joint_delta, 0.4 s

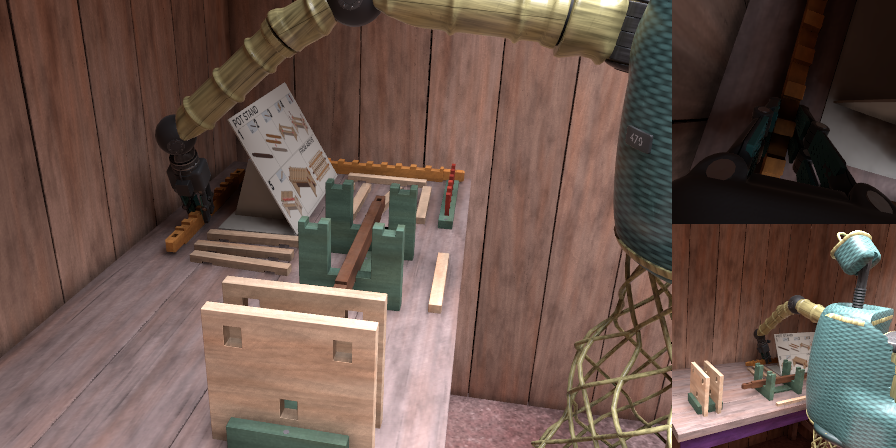R joints 101 20 -3 52 -32 -53 109, 887 -617 31, -13 -38 -91, -95 32 1, 22. Torso joints 725. Base. Camera 766 848 621, -13 -91 -40, -99 14 0

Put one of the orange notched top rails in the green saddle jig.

R542498488530501492494478 B500500500
